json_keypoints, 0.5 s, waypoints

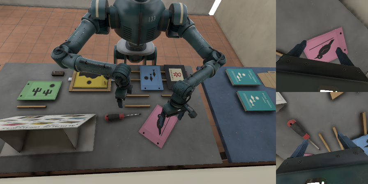R 448 -78 948, 0 0 -100, -97 23 0, 100. L 575 168 939, 31 1 -95, 34 -93 11, 100. Base. Camera 797 -52 1583, -52 7 -85, 2 100 7
{"right": {"points": [448.0, -78.1, 1068.0, 506.2, -92.1, 948.0, 389.5, -64.1, 948.1]}, "left": {"points": [537.4, 166.8, 1052.9, 595.5, 111.6, 945.2, 554.5, 223.7, 932.6]}, "base": [0.0, 0.0, 0.000]}

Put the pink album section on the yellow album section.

{"right": {"points": [482.6, 60.1, 1063.5, 533.7, 28.0, 943.7, 434.8, 96.1, 943.5]}, "left": {"points": [590.0, 215.7, 1062.1, 637.8, 176.8, 942.9, 543.7, 251.2, 941.3]}, "base": [-0.1, -0.1, 0.000]}
